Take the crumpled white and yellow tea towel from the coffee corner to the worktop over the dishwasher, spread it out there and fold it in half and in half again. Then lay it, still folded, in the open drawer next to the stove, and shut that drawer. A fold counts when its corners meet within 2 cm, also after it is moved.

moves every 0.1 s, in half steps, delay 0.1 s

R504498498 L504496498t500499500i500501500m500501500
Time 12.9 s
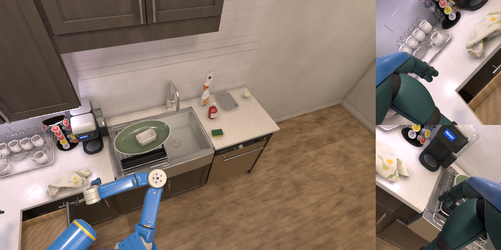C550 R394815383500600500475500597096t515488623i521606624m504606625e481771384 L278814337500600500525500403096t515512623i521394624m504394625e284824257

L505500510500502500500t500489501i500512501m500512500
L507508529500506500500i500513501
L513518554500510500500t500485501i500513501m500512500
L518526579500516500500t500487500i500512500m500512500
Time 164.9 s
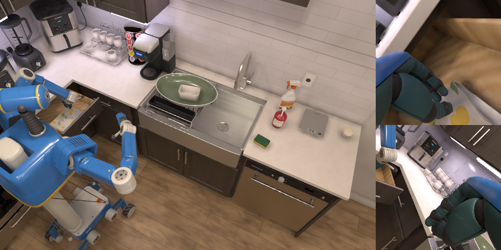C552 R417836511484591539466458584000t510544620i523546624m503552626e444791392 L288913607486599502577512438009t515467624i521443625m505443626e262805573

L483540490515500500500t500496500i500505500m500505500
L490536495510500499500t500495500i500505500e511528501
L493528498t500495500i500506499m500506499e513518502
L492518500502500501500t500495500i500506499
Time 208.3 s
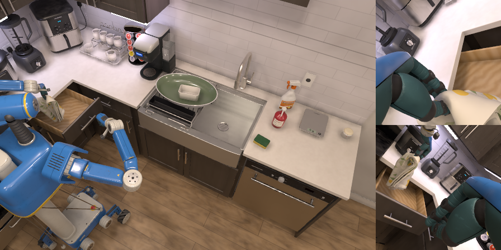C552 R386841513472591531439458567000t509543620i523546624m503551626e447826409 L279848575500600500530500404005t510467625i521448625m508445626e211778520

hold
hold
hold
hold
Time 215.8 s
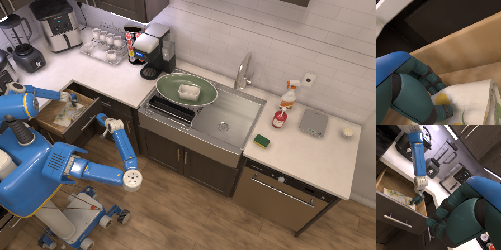C552 R386841512472591531439458567000t509543620i522546624m503551626e447825409 L296920622500600500512500401029t514475624i521431626m505430625e248820556

Lt502506499i500501500m500501500
Lm500502500
Lt499499500i500501500
Lt499489500i500504500m500502500
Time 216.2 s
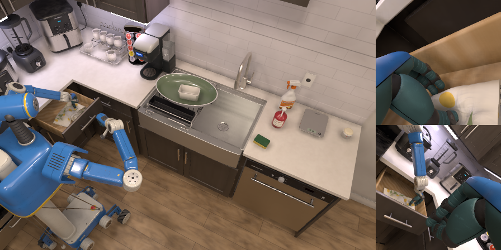C552 R386841512472591531439458567000t509543620i522546624m503551626e447825409 L296920622500600500512500401041t517483623i521427625m504427625e248820556

Lt500479497i500509498m500505499
Lt501472493i499515496m500508498
Lt501481495i499511497
Lt500495500i500504500
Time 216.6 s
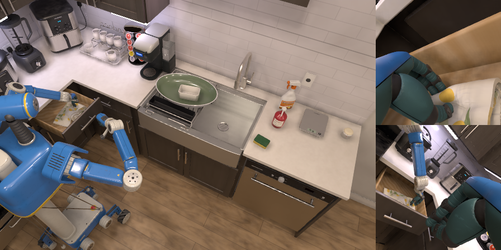C552 R386841512472591531439458567000t509543620i522546624m503551626e447825409 L296920622500600500512500401017t516465621i521436623m504432624e248820556

Lt499504502i500500501m500501500
Lt499505502i500499501m500501501
Lt499505502i500499501
Lt500504502
Lt500503502
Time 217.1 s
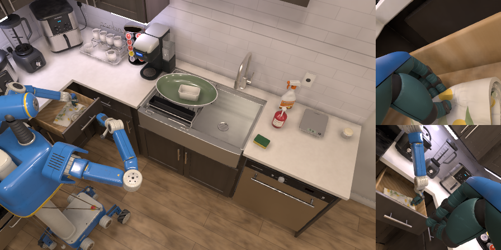C552 R386841512472591531439458567000t509543620i522546624m503551626e447825409 L296920622500600500512500401015t515466623i521436625m504436624e248820556

Lt500502501
hold
Lt500501500m500501501
Li500499500
Lt500502500
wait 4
L501494498
L501478498
L501458496500502500500
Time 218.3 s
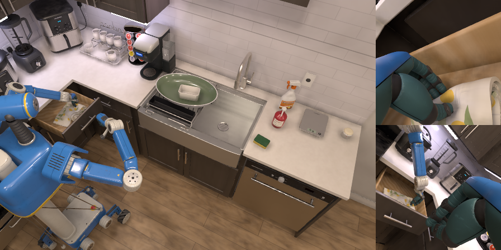C552 R386841513472591531439458567000t509543620i522546624m503551626e447825409 L296920622500600500512500401018t515469624i521435625m504437625e248819556

L500440492
L499432482500504500500t500509501i500492501m500491500
L492434459
L486440435498504499500e450448479
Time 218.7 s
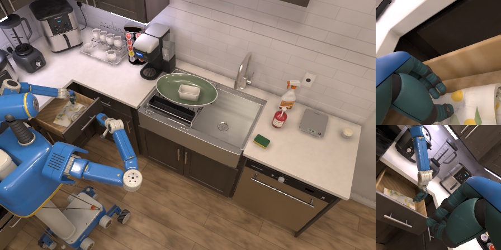C552 R386841513472591531439458567000t509543620i522546624m503551626e447825409 L296909619500600500510500401026t515473624i521432625m504433625e244813555

Re500498500 L481446418496504499500e449448475
L479452410496504499500
L475460407496504501500
L475466405496504501500
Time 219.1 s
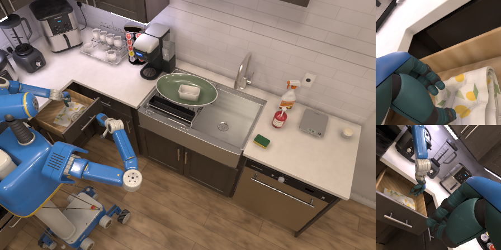C552 R386841512472591531439458567000t509543620i522546624m503551626e447825409 L293899603501600498508498400036t515478625i521428626m504428625e233803550

L474476401496504499500
L474482401496504499500
L474486403
L474488410498502501500
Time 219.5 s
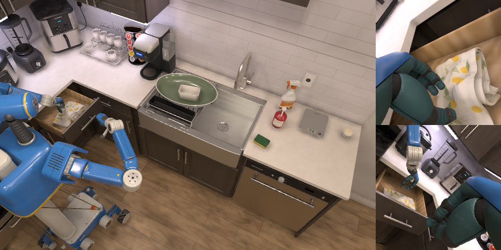C552 R386841512472591531439458567000t509543620i522546624m503551626e447825409 L287894584500600496505496400036t515478625i521428626m504428625e223797542

L479492427498502501500
L485494448498502501500
L492496471
hold
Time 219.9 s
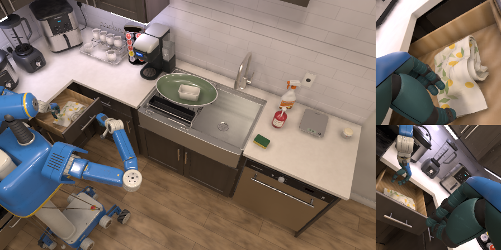C552 R386841512472591531439458567000t509543620i522546624m503551626e447825409 L284893570500600496504496400036t515478625i521428626m504428625e218794536

L499498498
hold
hold
L503504518500506500500t500507500i500493500m500493500
L508514543502514499500
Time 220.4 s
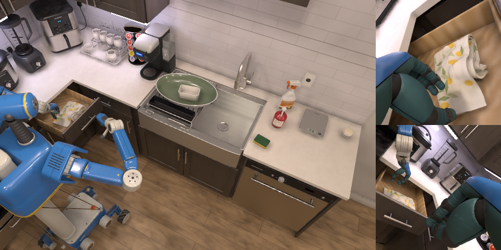C552 R386841513472591531439458567000t509543620i522546624m503551626e447825409 L283893570500600495503495400036t515478625i521427626m504428625e218793536

L512524571504522499500e521516521
L516532591506526498500e527516530
L517534601506530498500e530524531
L516536599506530498500
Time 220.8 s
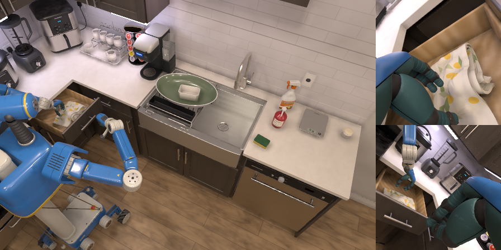C552 R386841512472591531439458567000t509543620i522546624m503551626e447825409 L286899586500600498488498401049t515485625i521421626m504421625e221796540

L512542586504528499500
L510546570504526499500
L505552553502522499500
L503556541502520499500
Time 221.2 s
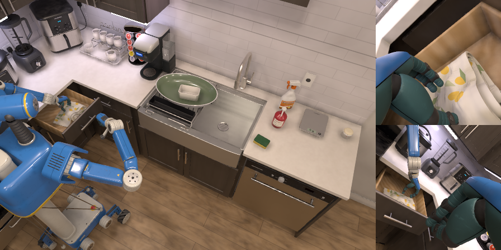C552 R386841513472591531439458567000t509543620i522546624m503551626e447825409 L289908603500600499469499405049t515485625i521421626m504421625e228803546

L501550527502516499500
L498542515502510499500
L498530507
L498526499
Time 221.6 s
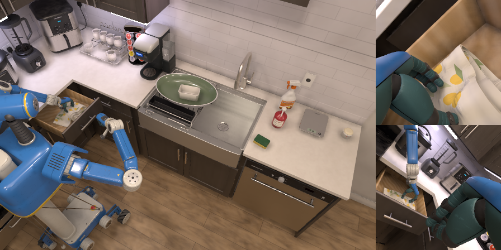C552 R386841513472591531439458567000t509543620i522546624m503551626e447825409 L289919608500600500460500408049t515485625i521421626m504421625e233810549

L496516485
L490510472
L487504460t500501500
L483500455e480494487
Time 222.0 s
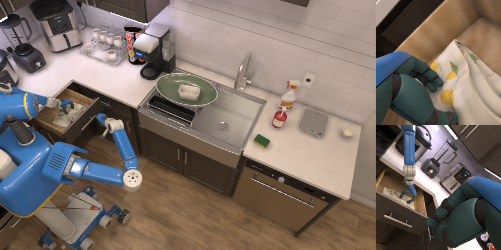C552 R386841512472591531439458567000t509543620i522546624m503551626e447825409 L288922605501600500460500409049t515484625i521420626m504420625e232814548

L483492455t500503499i501501499e480486487
L485480463e480480487
L494462481498500501500e488470493
L503444503496500501500t500502500e496456501
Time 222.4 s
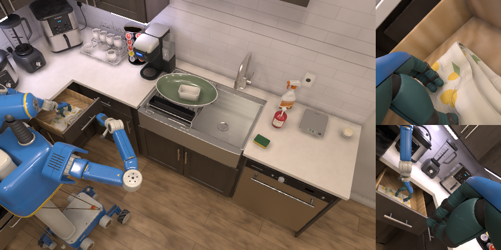C552 R386841512472591531439458567000t509543620i522546624m503551626e447825409 L285920598500600500460500408050t515486624i521421625m504420625e227811545

L519434530493500504500t500500501
L530438548487500506500t500499501
L531448551487500506500
L524458541491500505500t500499500
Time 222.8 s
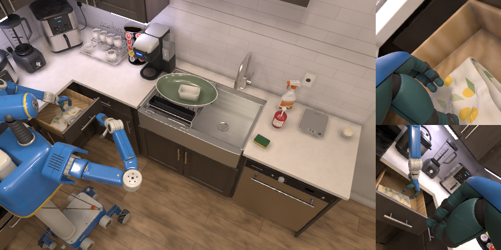C552 R386841512472591531439458567000t509543620i522546624m503551626e447825409 L289908604498600494460494409051t515487625i522421625m504421625e230802547

L512476521495500504500
hold
hold
hold
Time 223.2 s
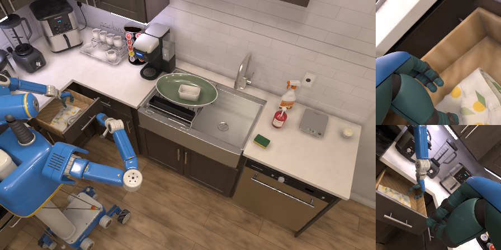C552 R386841512472591531439458567000t509543620i522546624m503551626e447825409 L291904609496599490460490409050t515486624i522421625m504421625e235798550

hold
L505516505496500501500
L510536514492498502500
L517554522489496505500
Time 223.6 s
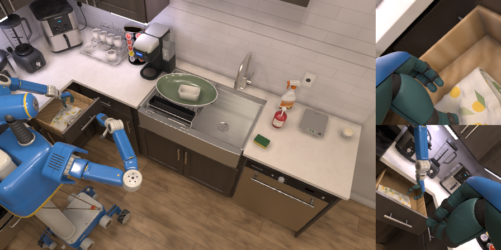C552 R386841512472591531439458567000t509543620i522546624m503551626e447825409 L292907609495599489460488409050t515486624i522421625m504421625e236799551

L518562526489496505500
L514558521491496505500
L508548512
L503538503e529526508
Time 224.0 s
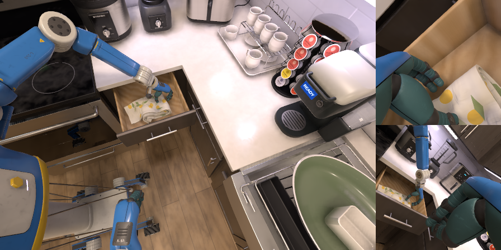C564 R464627255500591542500458591000t509543620i522546624m503551626e440611137 L464705391482598491412480457050t515486624i522421625m504421625e390593380

L498528499500500500500e521520489
L498516499
hold
hold
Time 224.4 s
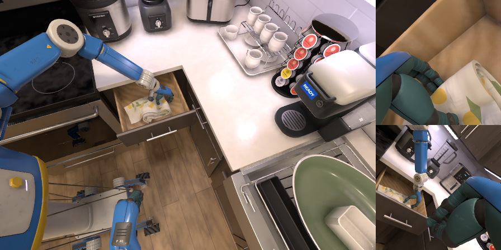C564 R464627255500591542500458591000t509543620i522546624m503551626e440611137 L464710391481598491412479457050t515486624i522421625m504421625e394598378

hold
L497496498t500495500i500504501m500505500
L495498497
L493498496i500505500m500505500
L492500495t500495500i500506500m500505500
